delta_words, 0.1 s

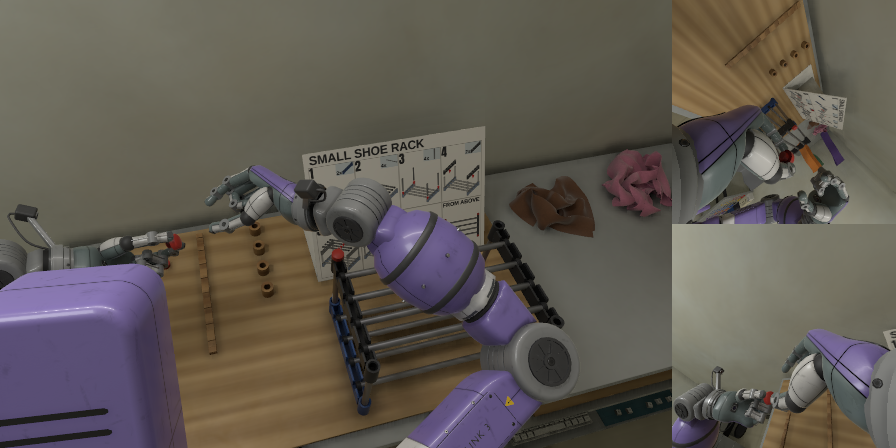R -158 549 465, -87 43 -24, -26 0 97, 22, tips 14 22 124, 15 73 126, 6 43 74, -10 40 66. L -231 603 449, 93 -29 25, -24 -95 -20, 9, tips 15 -30 124, 16 -64 125, 7 -45 63, -10 -43 56. Base. Camera 982, 2 77 63, 100 -3 0

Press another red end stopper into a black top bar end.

R right 0 close 1t500500500i500500500m500500500r500500500 L right 18 up 24 away 2 tipnear 4 cw 2 tipright 8 close 9t501490497i501510497r500500500 B500500500
